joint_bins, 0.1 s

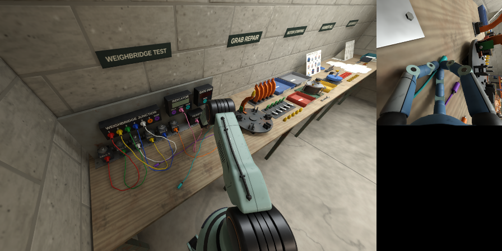R joints 25 64 77 77 -39 20, 580 -460 866, 24 -81 -53, -77 -49 41, 5, tips 0 -9 147, 9 5 147, -9 7 147. Torso joints 310. Base. Camera 39 167 1567, 62 -38 -69, -52 -85 0

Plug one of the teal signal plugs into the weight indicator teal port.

126 131 128 120 118 137 0 128 128 128 128 128 128 128 128 128 128 128 128 128
